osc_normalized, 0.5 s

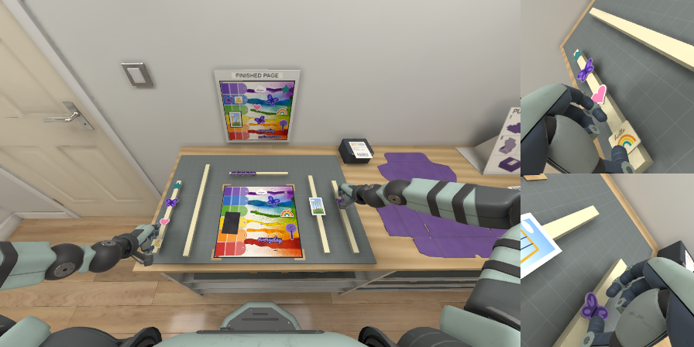R 528 -325 44, -1 0 -100, 100 5 -1, 16, tips 14 20 90, 14 59 91, 5 37 63, -8 34 56. L 365 359 43, 0 -1 -100, -100 -1 0, 20, tips 14 -17 90, 14 -62 91, 5 -37 63, -8 -34 55. Base. Head 0 50. Camera 131 -1 683, 64 0 -76, 0 -100 0

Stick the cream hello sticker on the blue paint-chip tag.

[0.005, -0.027, -0.011, 0.001, 0.000, -0.053, 0.60, 0.000, 0.000, 0.000, 0.000, 0.000, 0.000, 0.000, 0.000, 0.000, 0.000, 0.000, 0.000, -0.004, 0.005, -0.061, 0.000, 0.000, 0.000, 0.51, 0.000, 0.000, 0.000, 0.000, 0.000, 0.000, 0.000, 0.000, 0.000, 0.000, 0.000, 0.000, 0.000, 0.000, 0.000, 0.000, 0.000]
